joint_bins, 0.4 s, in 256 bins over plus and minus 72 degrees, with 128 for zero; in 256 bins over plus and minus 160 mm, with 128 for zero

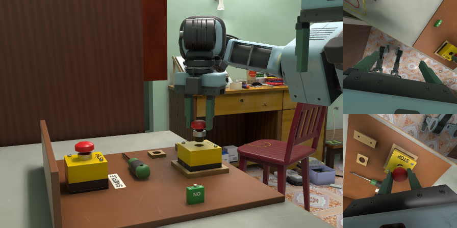R joints 8 97 40 130 104 -96 -160, 368 -389 127, 0 0 -100, -41 91 0, 38. L joints 150 1 -74 93 117 -103 99, 359 -69 275, 0 0 -100, 0 -100 0, 110. Torso joints 295. Base. Camera 936 244 312, -60 -78 -19, -79 61 -1

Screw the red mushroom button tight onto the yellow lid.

127 127 127 129 126 129 118 81 128 128 128 128 128 128 128 255 128 128 128 128
